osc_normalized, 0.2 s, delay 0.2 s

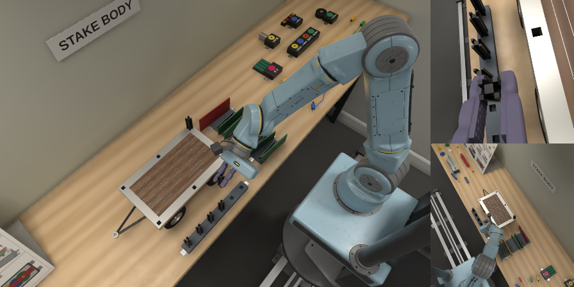R 384 345 975, 0 81 -59, 100 -1 -1, 14. Base. Camera 146 596 1740, 36 -37 -86, -74 -67 -2

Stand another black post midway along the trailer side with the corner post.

[0.227, 0.085, 0.076, 0.005, 0.002, 0.001, 1.00, 0.000, 0.000, 0.000]
